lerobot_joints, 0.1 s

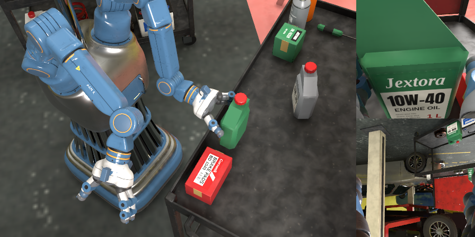R joints -22 33 -38 84 -60 56 11, 559 -435 1120, 19 -76 -62, 98 19 7, 115, tips 0 -70 116, 15 68 117, -15 69 117. L joints -31 54 -15 114 30 -66 74, 619 32 986, 99 7 -15, 8 -100 0, 105, tips 0 67 118, 14 -61 118, -17 -61 118. Torso joints 150. Camera 1012 -610 2155, -37 39 -84, 79 60 -7
{"right_j1.pos": -21.5, "right_j2.pos": 32.5, "right_j3.pos": -37.6, "right_j4.pos": 83.9, "right_j5.pos": -59.6, "right_j6.pos": 56.2, "right_j7.pos": 11.2, "right_grip.pos": 100, "right_thumb_x.pos": 0.0, "right_thumb_y.pos": -70.4, "right_thumb_z.pos": 116.0, "right_index_x.pos": 15.3, "right_index_y.pos": 68.3, "right_index_z.pos": 117.4, "right_middle_x.pos": -15.4, "right_middle_y.pos": 68.6, "right_middle_z.pos": 117.3, "left_j1.pos": -31.2, "left_j2.pos": 53.9, "left_j3.pos": -14.9, "left_j4.pos": 113.6, "left_j5.pos": 29.5, "left_j6.pos": -66.1, "left_j7.pos": 74.1, "left_grip.pos": 92, "left_thumb_x.pos": 0.0, "left_thumb_y.pos": 66.7, "left_thumb_z.pos": 117.8, "left_index_x.pos": 13.8, "left_index_y.pos": -61.1, "left_index_z.pos": 117.7, "left_middle_x.pos": -16.7, "left_middle_y.pos": -60.7, "left_middle_z.pos": 117.7, "t1.pos": 150.4}

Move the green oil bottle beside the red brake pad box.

{"right_j1.pos": -21.6, "right_j2.pos": 32.4, "right_j3.pos": -37.7, "right_j4.pos": 84.2, "right_j5.pos": -59.8, "right_j6.pos": 56.1, "right_j7.pos": 11.4, "right_grip.pos": 100, "right_thumb_x.pos": 0.0, "right_thumb_y.pos": -69.4, "right_thumb_z.pos": 116.0, "right_index_x.pos": 15.3, "right_index_y.pos": 68.9, "right_index_z.pos": 116.7, "right_middle_x.pos": -15.4, "right_middle_y.pos": 68.0, "right_middle_z.pos": 117.2, "left_j1.pos": -31.4, "left_j2.pos": 55.3, "left_j3.pos": -14.6, "left_j4.pos": 113.8, "left_j5.pos": 30.1, "left_j6.pos": -68.0, "left_j7.pos": 74.4, "left_grip.pos": 79, "left_thumb_x.pos": 0.0, "left_thumb_y.pos": 43.5, "left_thumb_z.pos": 122.9, "left_index_x.pos": 16.5, "left_index_y.pos": -35.2, "left_index_z.pos": 118.6, "left_middle_x.pos": -13.0, "left_middle_y.pos": -35.8, "left_middle_z.pos": 118.7, "t1.pos": 150.5}
